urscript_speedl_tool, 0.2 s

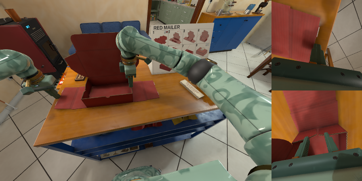R -29 339 364, 0 100 1, 14 1 -99, 44. L -425 391 303, 9 100 1, -98 9 -15, 0. Base. Head -11 49. Camera 418, 0 75 66, 100 0 0

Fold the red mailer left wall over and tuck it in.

speedl(in_tool([0.000, 0.000, 0.000, 0.00, 0.00, 0.00]), a=5) # right
rq_move(148) # right
speedl(in_tool([-0.004, -0.003, -0.041, 0.60, 0.03, 0.00]), a=5) # left
rq_move(255) # left
set_base([0.000, 0.000, 0.00])
set_head([0.00, 0.00])
